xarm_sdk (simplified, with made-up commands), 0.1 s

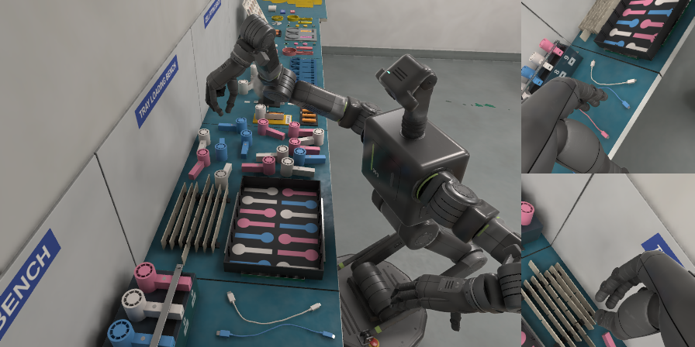R 562 -161 1226, 0 0 -100, 100 0 0, 6, tips 15 36 125, 24 58 126, 6 57 125, -10 40 66, -21 39 60. L 277 441 1030, 0 0 -100, -62 78 0, 96, tips 15 12 123, 21 -106 124, 4 -106 125, -13 -107 122, -28 -104 102. Base. Camera 727 725 1736, -23 -74 -64, -96 29 0
right.set_servo_cartesian([561.7, -161.0, 1226.1, -179.8, 0.2, 89.9])
right.set_gripper_position(56)
right.move_thumb(14.5, 36.3, 124.7)
right.move_index(23.8, 57.8, 125.8)
right.move_middle(6.1, 57.4, 125.4)
right.move_ring(-9.9, 40.2, 65.8)
right.move_little(-21.3, 39.1, 59.8)
left.set_servo_cartesian([277.1, 440.8, 1029.8, -179.7, -0.1, -141.4])
left.set_gripper_position(850)
left.move_thumb(15.0, 12.0, 123.1)
left.move_index(21.1, -105.7, 124.2)
left.move_middle(4.0, -106.2, 125.3)
left.move_ring(-12.5, -106.9, 121.5)
left.move_little(-28.1, -104.4, 102.2)
base.move(0.0, 0.0, 0.0)

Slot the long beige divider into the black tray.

right.set_servo_cartesian([561.9, -161.8, 1218.3, -179.8, 0.1, 89.9])
right.set_gripper_position(55)
right.move_thumb(15.0, 36.3, 124.0)
right.move_index(23.5, 57.3, 125.3)
right.move_middle(6.0, 57.0, 125.0)
right.move_ring(-10.0, 40.2, 65.9)
right.move_little(-21.0, 39.1, 60.0)
left.set_servo_cartesian([277.0, 439.9, 1030.3, -179.7, 0.0, -141.5])
